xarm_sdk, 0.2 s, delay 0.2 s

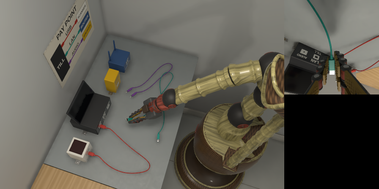R 514 244 130, 56 28 -78, -63 76 -18, 14. Camera 234 709 1408, 21 -42 -88, -90 -43 -1
arm.set_servo_cartesian([513.9, 244.4, 130.1, -166.9, 36.9, -132.3])
arm.set_gripper_position(87)

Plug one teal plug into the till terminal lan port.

arm.set_servo_cartesian([581.6, 254.3, 104.9, -182.0, 26.6, -160.7])
arm.set_gripper_position(50)
